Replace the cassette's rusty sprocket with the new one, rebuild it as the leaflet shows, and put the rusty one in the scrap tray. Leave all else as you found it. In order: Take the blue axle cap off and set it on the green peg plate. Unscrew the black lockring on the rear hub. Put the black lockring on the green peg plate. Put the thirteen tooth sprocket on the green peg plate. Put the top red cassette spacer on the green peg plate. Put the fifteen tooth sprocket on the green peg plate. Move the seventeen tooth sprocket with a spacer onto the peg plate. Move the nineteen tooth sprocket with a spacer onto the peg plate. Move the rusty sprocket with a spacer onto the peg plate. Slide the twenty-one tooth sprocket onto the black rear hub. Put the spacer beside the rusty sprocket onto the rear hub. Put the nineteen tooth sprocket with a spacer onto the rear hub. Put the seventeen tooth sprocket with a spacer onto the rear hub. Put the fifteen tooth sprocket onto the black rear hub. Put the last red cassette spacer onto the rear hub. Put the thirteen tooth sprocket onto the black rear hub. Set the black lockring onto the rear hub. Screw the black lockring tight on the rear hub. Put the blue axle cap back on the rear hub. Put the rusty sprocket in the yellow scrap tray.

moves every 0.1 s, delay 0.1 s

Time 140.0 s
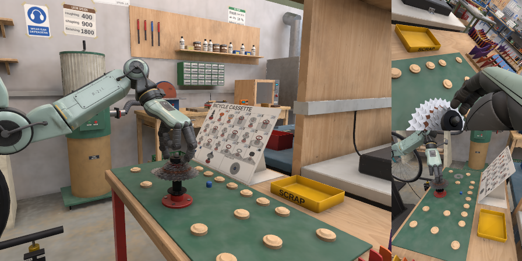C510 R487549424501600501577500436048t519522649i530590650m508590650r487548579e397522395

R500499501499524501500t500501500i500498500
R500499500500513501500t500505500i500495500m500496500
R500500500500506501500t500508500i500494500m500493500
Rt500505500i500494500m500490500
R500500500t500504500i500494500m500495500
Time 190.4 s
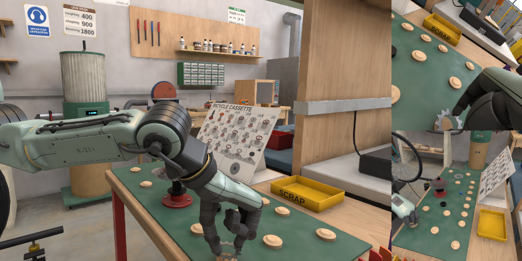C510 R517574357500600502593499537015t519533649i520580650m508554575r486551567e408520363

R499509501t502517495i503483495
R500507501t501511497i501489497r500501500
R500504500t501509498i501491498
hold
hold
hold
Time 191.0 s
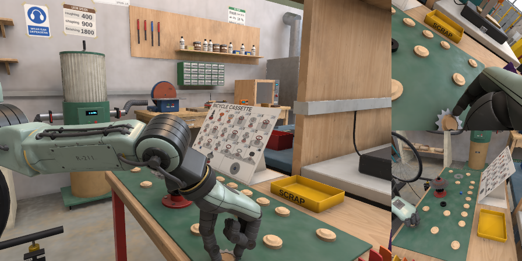C510 R517577357501600502593499537015t519533649i520580650m508554575r486552567e407521363

Rt501506498i501494498m500500502r500498503
Rt500500499i500500499m500499505r500497508
Rt500496500i499503500m500498511r500499508
R500496500t500496500i499504500m500499507r500498508
R500491500t500495501r500499505
R500486500m500500503
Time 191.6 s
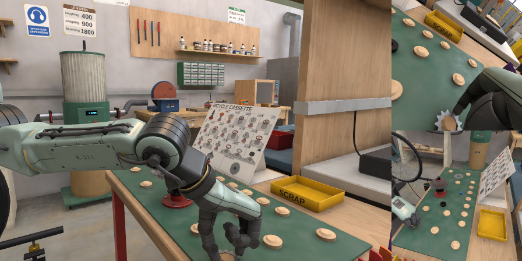C510 R517576357501600502593499537020t519529648i520584650m508552585r487548578e407521363

R500484500m500500503
R500487501r500500501
R500491501t500501500i500499500m499500503
hold
hold
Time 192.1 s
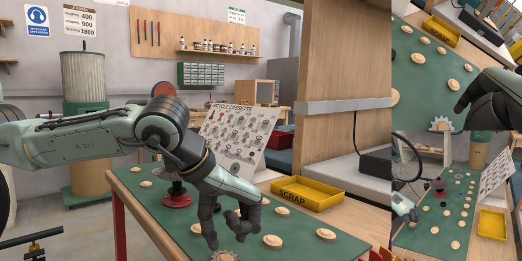C510 R517570358501600502593499537021t519528649i520584650m508552589r487549580e407521363

R500500500
Rm500501500
hold
Rt500496500i499506501
Rt500484502i499519502
Rt501473502i500528501
Rt500466498i500532497
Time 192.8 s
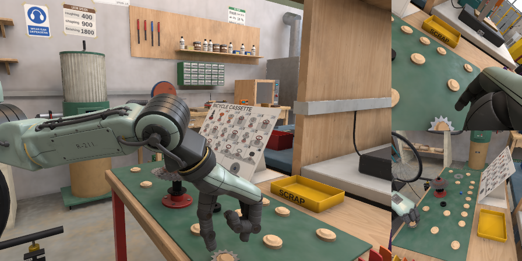C510 R517570358501600502593499537047t519512651i519604652m508553589r487549580e408521363

Rt501475496i501521496
Rt500486497
hold
hold
R500493500t500502500i500499500
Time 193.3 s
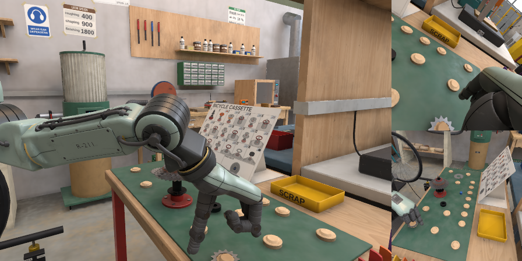C510 R517570358501600502593499537081t520487647i520620650m508553590r487549580e408521363

R500485501t500505501i500496500
R499476503501500500500t500508501i500494500
R497469506t500509501i499495499
R494463513501500501500t500510500
R491462522t500510500i500499498
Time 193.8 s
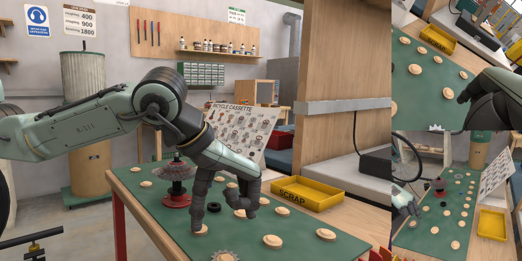C510 R516558360501600503593498537065t520497649i520609652m508553590r487549580e408520363

R487468531501500501500t500511500i500497499
R483476538t500509499i500493500
R481486543501500502500t500510493i500491495
R480494545t501511485i500490490
R480499545502500501500t502509483i502491485
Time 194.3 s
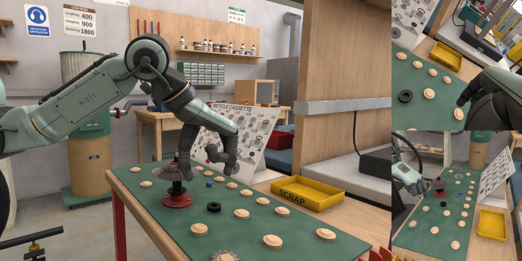C510 R506544382499600504593499537039t520517641i520597645m508553590r487549580e403523370

R480500546t501505488i502492485
R480500545501499501500t501506494i502492491
R480500545501499501500t501506498i501496496
R480500545502500501500t501504499i501497499
R481501544t500501500i500498500
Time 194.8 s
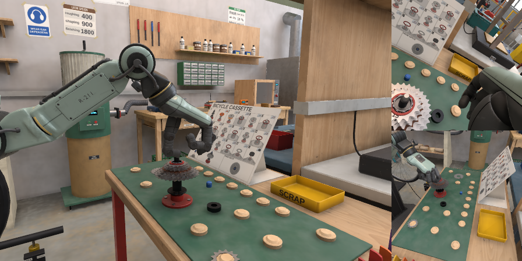C510 R495544407498600506593499537024t522526629i522587630m508553590r487549580e394526377

R484501538501500501500
R486504531
R490510522502500501500t500503499i500497499m500500498r500500498
R494516514t500498500i500502500m501500500r500500499
R497516506i500503500m500500501r500500501
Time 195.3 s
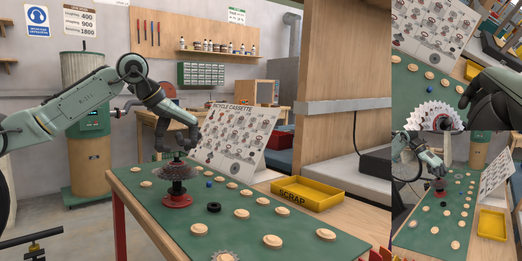C510 R488548423497600508593500537022t522528628i523584630m508553588r487549579e389527380

R499512501m500500501r500500501
R500506500t500499500
hold
hold
R500506499
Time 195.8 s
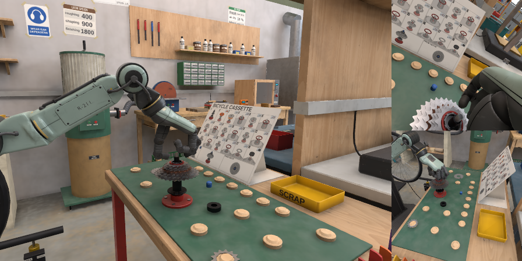C510 R488551424497600508593500537026t522525629i522587630m508553590r487549580e388527379

R501511498
R501510498
R500506499
R500504500
hold
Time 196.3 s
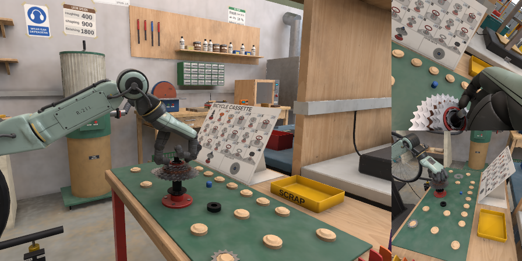C510 R488555423497600508593500537026t522525629i522587630m508553590r487549580e386527379

Ri499501500
Rt500502500i500499500
Rt500505500i500495500
Rt500508500i501492501
Rt500510500i501490501
Rt500501500i500501500m500500499r500500499
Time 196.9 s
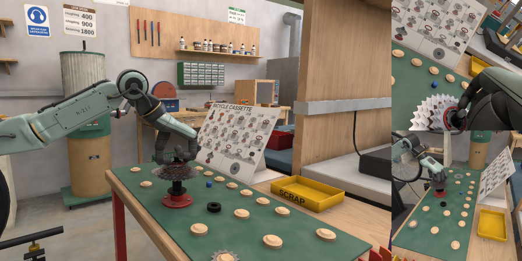C510 R488555423497600508593500537021t522528629i523583631m508553590r487549580e386527379

Rt500502498i500499498m500500496r500500496
R500503500t501502498
Rt501505499i501496499m500500496r500500496
R500498500m500500496r500500497
R500495500m500500496r500500497
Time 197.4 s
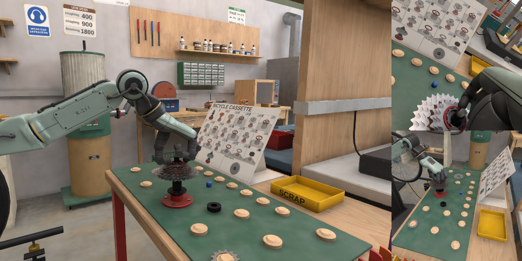C510 R488555423497600508593500537020t522529629i523583630m508553584r487549574e386527379

R500492501t500503499i500496499m500500496r500501497
R500489501t500502499i500498499m500500496r500501497
R500482502m500500498r500501498
R502477505m500500501r500501500
R504481515r500500501
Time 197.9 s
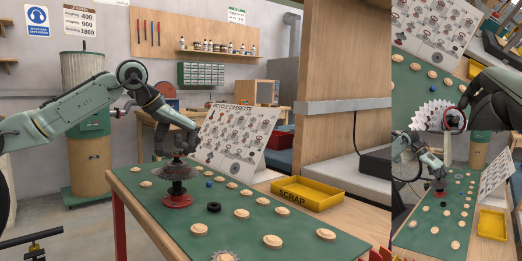C510 R488547424497600508593500537020t522529629i523584630m508553580r487550571e390527380

R506489526
R509495537
R510498545
R510500547
R510501545
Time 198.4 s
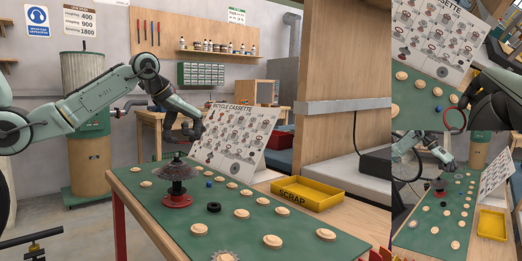C510 R493544445496600508593501537020t522529629i523584630m508553581r487550572e399523389

R509505538i501497499
R507511530t500503499i501496499m500500499r500500499
R504523518m500500498r500501498
R501535508t500504499i500495499m500501497
R500545502m500501497r500501498
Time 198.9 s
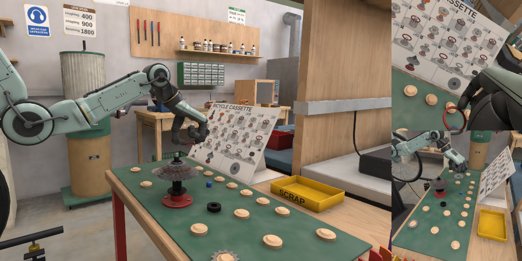C510 R497554459496600507593501537020t522529629i523583630m508553579r487551570e402521395

R500550499r500501498
R500549498m500500498
R500543499
R499535499
R499527498
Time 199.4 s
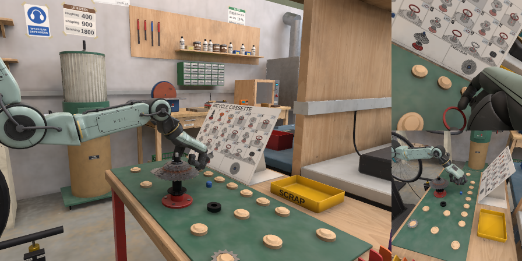C510 R497578459496600508593501537021t522529629i523583631m508554576r487552568e400522393

R499519498
R500513499
R500509500
R500507500t499502499i500497499m500500502r500499501
Rm500499504r500499502
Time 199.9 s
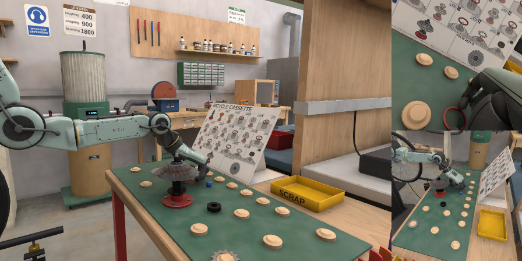C510 R497585459497600508593500537021t522529629i523583630m508554576r487551568e399522393

Rm500499504r500499503
Rm500500503r500499503
hold
Ri500498499m500500501
Rt500501500i500499500m500499500r500500499
Rt500499500i500501500m500500499
Rm500500499
Rt500498500
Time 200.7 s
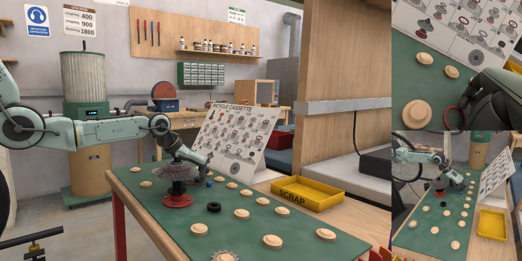C510 R497585459497600508593500537021t522528629i523584630m508553580r487550571e399522393

R500496500t500498500i500502500
R500489500t500496500i499504500
R500481500m500500504r500500503
R500475500m500499506r500499506
R500475500i500501500m500500507r500499506
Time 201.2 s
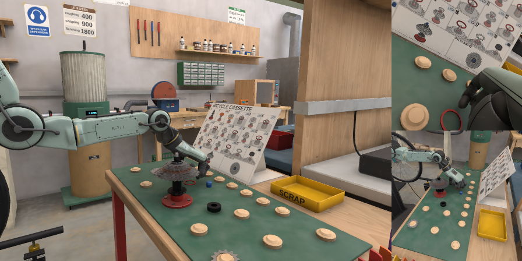C510 R496581459497600508593500537027t522524629i522587630m508553581r487550572e399522393

R501478500m500500505r500499505
R501484501t500501500
R500490501m500500502r500500502
R500495500
hold
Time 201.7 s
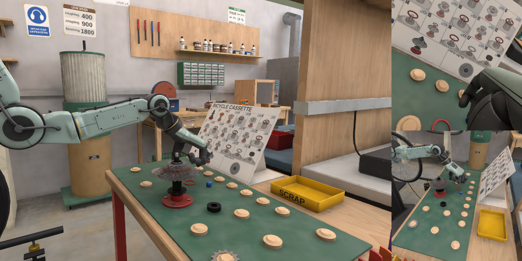C510 R496570459497600508593500537027t522525629i522588630m508552589r487548579e399522393

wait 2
Rt501499501i500501502
Rt501494510i498509512
Rt500481518i497522518
Rt501471517i498528514
Rt499472508i500521506
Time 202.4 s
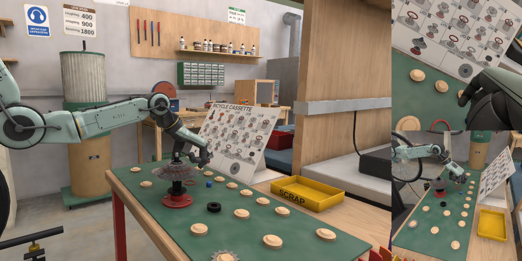C510 R497570459497600508593500537049t522511644i519607647m508552590r487549580e400522393

Rt498483501
Rt497494499i500506499
Rt498497499
Ri500502499
hold
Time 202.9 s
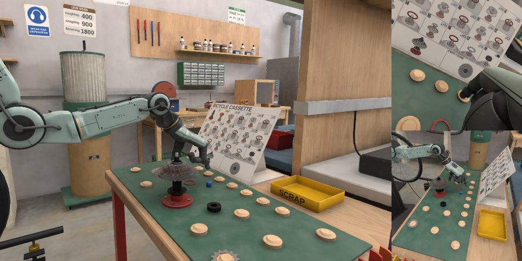C510 R497570459497600508593500537081t520488648i519624649m508552590r487549580e400522393

Rt500504501i500499501
R500495500t500509501i500498500
R500488500t500511501i500494500
R499479498499500500500t500511500i500491500
R499471496t500510500i500490500
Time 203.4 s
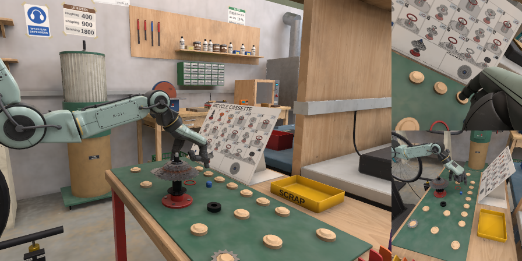C510 R497567459497600508593500537070t520496649i520618650m508552590r487549580e400522393

R498463492498499499500t500510500i500491500
R496458485t500511500i500490500
R494460475498500500500t500511500i500490500
R492466466497500500500t500511500i500489500
R490476460497500500500t500510500i500490500
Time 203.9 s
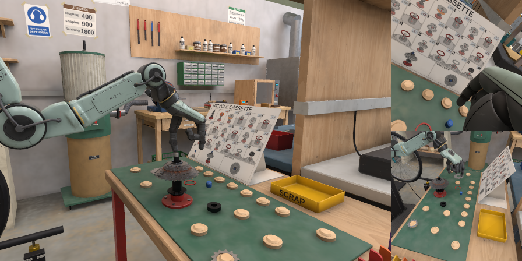C510 R494545450499600505593499537042t520515649i520600650m508552590r487549580e400522391

R490484456t500509500i500489500
R490492457498500500500t500499500i500498500
R491499461t500504499i501493499m500500498r500500498
R493508471498500501500t499500500i500499500m500500501r500500501
R496515482498500501500t500504500i500497500m500500501r500500501
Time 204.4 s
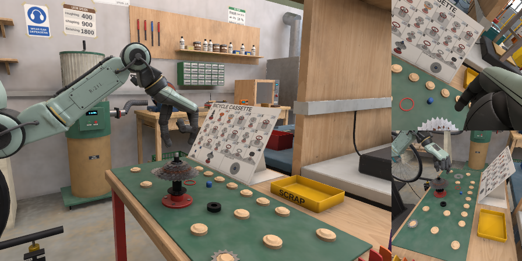C510 R489540427500600502593499537028t520523648i520588649m508552589r487549579e393526383

R499516491498500500500t500504500i500497500m500500501r500500501
R499514496t500499500i499501500
R499509499t500501500i499499500
Rt500506499i500495499m500500499r500500499
Rt500499500i500501500
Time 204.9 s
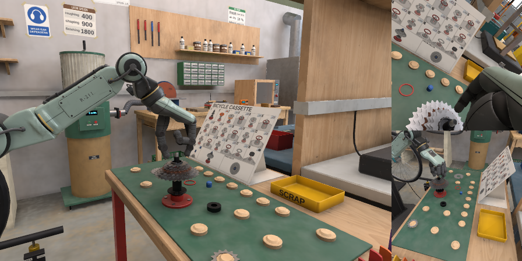C510 R488546424500600500593500537025t520526649i519587650m508552590r487549580e389527381

Rt500498500i500501500m500501500r500499500
Rt500498501i500502501m500500501r500500501
hold
hold
R501503499
R501508499
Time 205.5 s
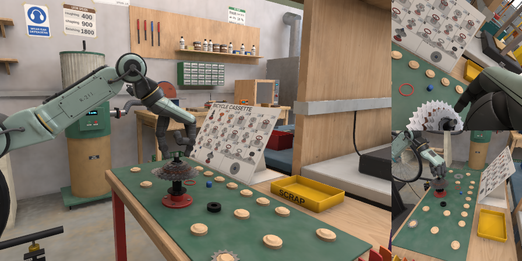C510 R488546424500600500593500537024t520526649i520587650m508552590r487548580e389527381

R500510500
R500508500
R500506500
R500505500
R500505500
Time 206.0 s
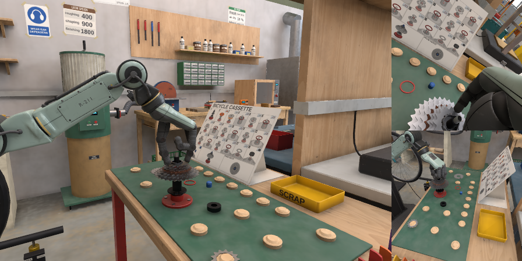C510 R488550424500600500593500537024t520526649i520587650m508552590r487548580e388527381

Ri499499500
Rt500504500i500497500
Rt500507500i500494500
Rt500511500i501491500
Rt500507500i501488500
Rt501506498i501495499r500500499
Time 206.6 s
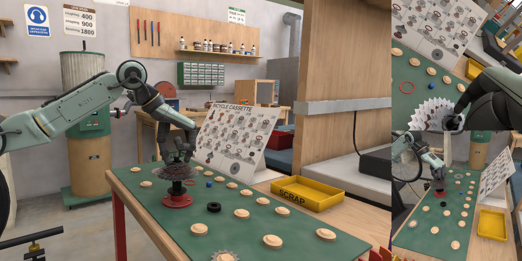C510 R488550424500600500593500537020t519529650i520583651m508552590r487548580e388527381

Rt501513496i502489496m500500497r500500497
Rt502521494i503482494m500499496r500500496
R499503500t502522495i503481495r500500496
R499499500m500500496r500500496
R500496500m500500496r500500497
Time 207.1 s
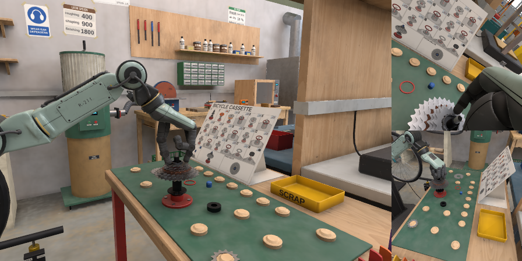C510 R488550424500600500593500537019t519529649i520584650m508551586r487549576e388527381

R501492500t502520495m500500496r500500497
R500491500t501514497i501486497m500500496r500501497
Rt501510498i501490498m500500496r500501497
Rm500500496r500501497
Rm500501497r500501497
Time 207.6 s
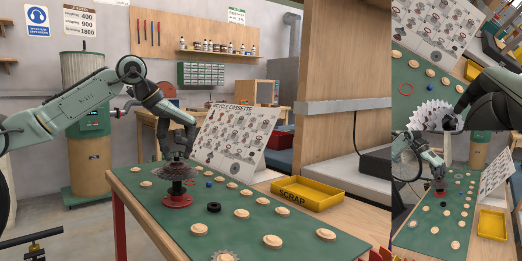C510 R488547424500600500593500537019t519530649i520584650m508552579r487550570e389527381

hold
hold
R500493500m500502499r500501499
R500486501501500500500
R500482506501500501500
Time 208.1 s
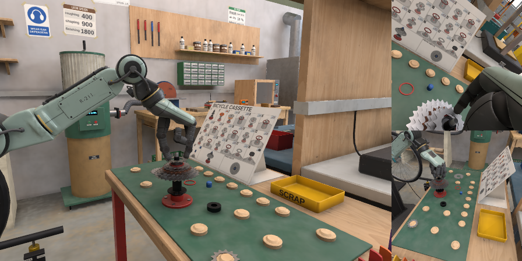C510 R488545424500600500593500537020t519530649i520584650m508554576r487551568e390526381

R500481513501500501500
R498487524
R497495535
R497499543t501511498i501489498
R497501548t502513497i502487497
